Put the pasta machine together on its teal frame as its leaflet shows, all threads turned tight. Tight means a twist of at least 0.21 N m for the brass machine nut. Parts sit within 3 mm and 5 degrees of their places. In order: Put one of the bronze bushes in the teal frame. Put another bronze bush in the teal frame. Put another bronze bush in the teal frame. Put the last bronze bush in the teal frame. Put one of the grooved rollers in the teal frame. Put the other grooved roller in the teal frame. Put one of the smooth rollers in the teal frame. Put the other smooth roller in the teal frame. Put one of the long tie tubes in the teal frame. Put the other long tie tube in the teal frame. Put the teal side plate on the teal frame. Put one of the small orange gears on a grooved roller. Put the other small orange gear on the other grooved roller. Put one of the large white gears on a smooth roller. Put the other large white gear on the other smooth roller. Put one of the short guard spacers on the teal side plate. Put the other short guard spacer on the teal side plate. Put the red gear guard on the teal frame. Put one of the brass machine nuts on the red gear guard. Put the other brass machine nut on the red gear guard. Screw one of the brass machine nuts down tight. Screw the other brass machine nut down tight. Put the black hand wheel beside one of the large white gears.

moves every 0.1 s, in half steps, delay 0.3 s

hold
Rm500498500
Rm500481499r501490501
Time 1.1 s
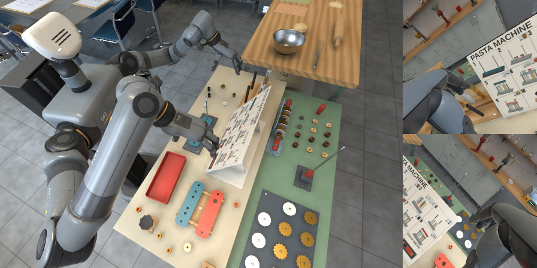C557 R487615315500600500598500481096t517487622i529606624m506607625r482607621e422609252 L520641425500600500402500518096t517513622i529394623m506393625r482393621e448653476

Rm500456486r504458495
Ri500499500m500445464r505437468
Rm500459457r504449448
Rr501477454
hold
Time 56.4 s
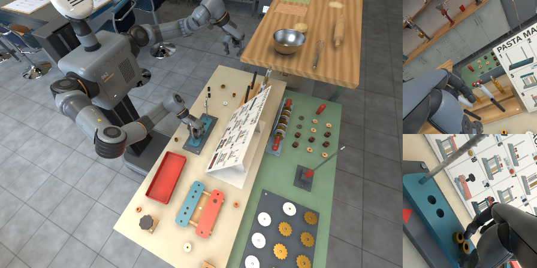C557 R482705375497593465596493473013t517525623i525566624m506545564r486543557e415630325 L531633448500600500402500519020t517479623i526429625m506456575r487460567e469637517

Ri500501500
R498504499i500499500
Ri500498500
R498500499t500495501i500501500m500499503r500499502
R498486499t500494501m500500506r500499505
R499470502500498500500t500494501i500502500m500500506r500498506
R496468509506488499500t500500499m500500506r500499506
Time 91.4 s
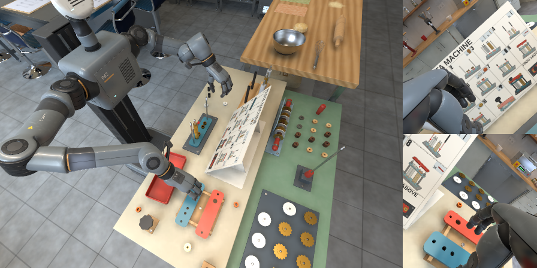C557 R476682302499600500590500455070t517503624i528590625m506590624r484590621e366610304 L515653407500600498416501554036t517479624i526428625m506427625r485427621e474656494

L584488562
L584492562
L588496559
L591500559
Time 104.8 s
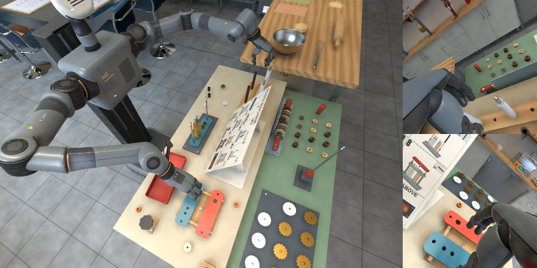C557 R476682302499600500590500455070t517503624i528590625m506590624r484590621e366610304 L572653454500600500401500514041t517482624i526425625m506425625r485425621e475625508

L549562539503490499500
L527570520503494499500
L512562508500496500500
L502544501e500514500
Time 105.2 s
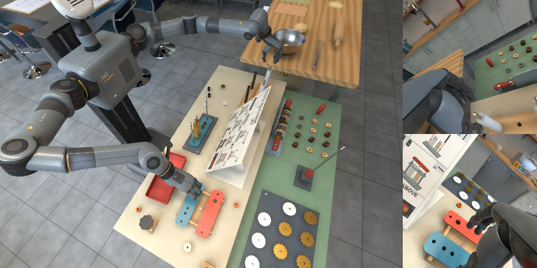C557 R476682302499600500590500455070t517503624i528590625m506590624r484590621e366610304 L587661467499600500400499507041t517482624i526425625m506425625r485424621e479628499

L498522499e497504505
hold
hold
hold
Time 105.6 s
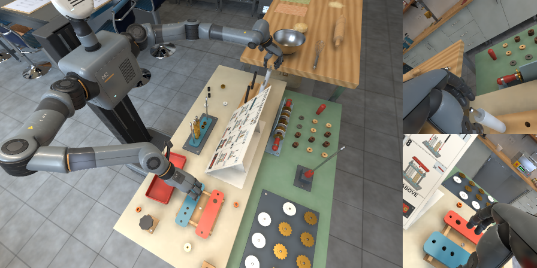C557 R476682302499600500590501455070t517503624i528590625m506590624r484590621e366610304 L589673469499600500400499505041t517482624i526425625m506425625r485424621e480631498

L501508498501500498500
L500518496t500495500i500503500m500503500r500503500
L500522496t500493500i499506500m500505500r500505500
L501520498m500505500r500505500
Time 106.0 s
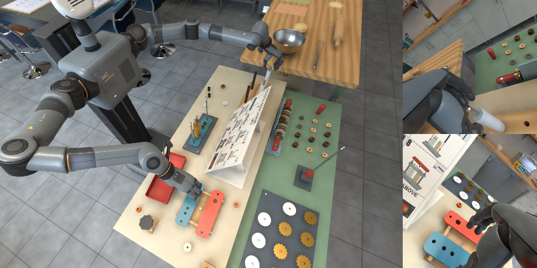C557 R476682302499600500590500455070t517503624i528590625m506590624r484590621e366610304 L589674468499600501400499505041t517482624i526425625m506425625r485424621e480631499

L500520500t500495500i499506500m500505500r500505500
L500518500t500499500i500502500m500501500r500504500
L499510502t501493498i500505499m500502499
Lt500499500i500502500m500501500
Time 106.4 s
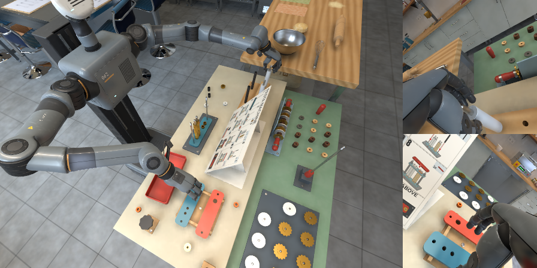C557 R476682302499600500590501455070t517503624i528590625m506590624r484590621e366610304 L589679468500600501400500505028t517475624i526431625m506430625r485430621e479634498

L500500500t501493499i500505499m500503500r501506500
Lt501488497i499507498m500504499
Lt501492498i500505499m500502499
Lt500493498i500506498m500502499r500503500
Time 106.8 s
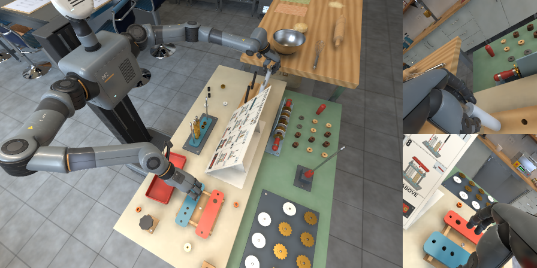C557 R476682302499600500590500455070t517503624i528590625m506590624r484590621e366610304 L589680468500600501400500505022t517472623i525435625m506432624r486434621e479634498

Lt501493498i499507498m500502500
Lt501491498i499508498
hold
Lt502489497i499508498m500502499
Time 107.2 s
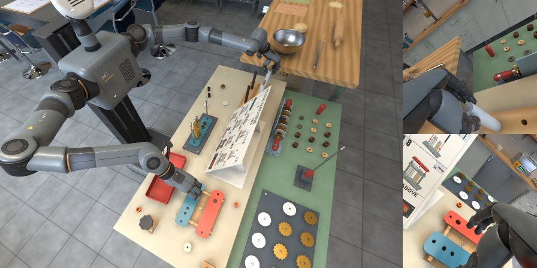C557 R476682302499600500590501455070t517503624i528590625m506590624r484590621e366610304 L589680468500600501400500505018t517470623i525435624m506435624r486439621e479634498

L500496500t502488497i499509498m500503499r500501500
L500488500
L500476500i499510497
L500462500t502486496i499511497m500504499
L497450501500502500500t502484495i499512496
L493440496500510500500
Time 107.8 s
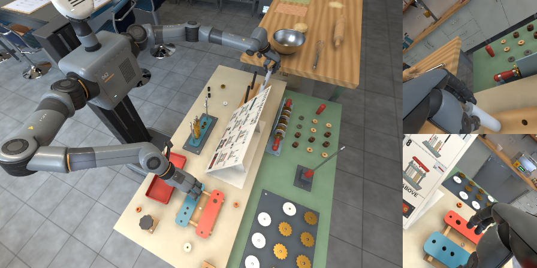C557 R476682302499600500590501455070t517503624i528590625m506590624r484590621e366610304 L590678468500600501400500505018t517469623i525435625m506435624r486440621e479633498

L489432488500518500500i499512496m500505498r500501500
L477426473500524500500
L462424459500528500500e494470520
L449430443500528500500e491470525
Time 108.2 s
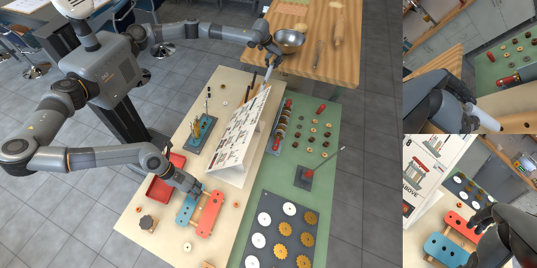C557 R476682302499600500590501455070t517503624i528590625m506590624r484590621e366610304 L588666467500600500401500512017t516469623i525436625m506436624r486441621e480629499

L440442435500526500500
L436454430500524500500
L435464427499522502500
L433472423499520502500
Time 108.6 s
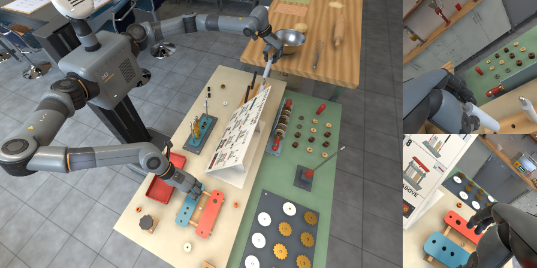C557 R476682302499600500590501455070t517503624i528590625m506590624r484590621e366610304 L578652455501600501405500532017t516469623i525436625m506436624r486441621e478624504

L431478422499518502500
L431482419499518502500
L430486421500516500500
L431488422500516500500t504484495e505494489
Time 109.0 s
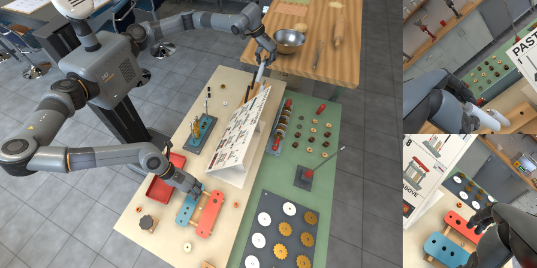C557 R476682302499600500590501455070t517503624i528590625m506590624r484590621e366610304 L564645438501600500411500546017t516469623i525436625m506436624r486441621e476622506

L431490422499516502500e507492485
L430490424499514502500
L428490424500516500500
L425490425500518500500
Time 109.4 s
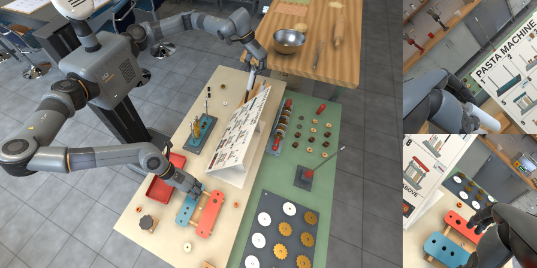C557 R476682302499600500590501455070t517503624i528590625m506590624r484590621e366611304 L549643421501600500418500557017t517469623i525436625m506436624r486441621e477622504

L424490429499516502500
L422492433499518502500
L420492436500520500500
L413492443500520500500
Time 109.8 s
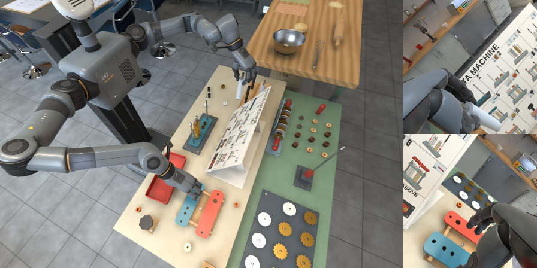C557 R476682302499600500590501455070t517503624i528590625m506590624r484590621e366610304 L533641404500600500425500566017t517469623i525436625m506436624r486441621e480623499

L407496456500522500500
L410500484499524502500e497500512
L414508508499526502500e488498533
L427532524500522500500
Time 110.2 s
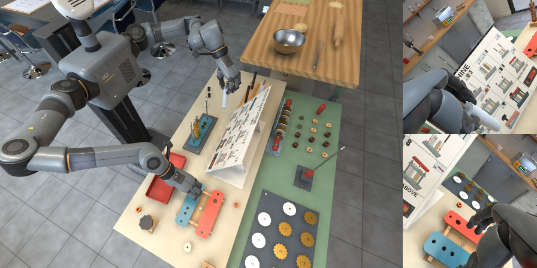C557 R476682302499600500590501455070t517503624i528590625m506590624r484590621e366610304 L514640392501600500436500577017t517469623i525436625m506436624r486441621e481624495

L441558528500518500500
L460578522499512502500
L475588513499508502500
L486590507
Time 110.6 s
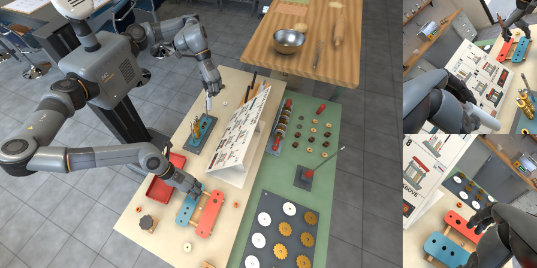C557 R475682302499600500590501456070t517503624i528590625m506590624r484590621e366610304 L497647396501600500450501587017t517469623i525436625m506436624r486441621e478626504

L492584505502502501500
L496564502
L497542501
L499520502
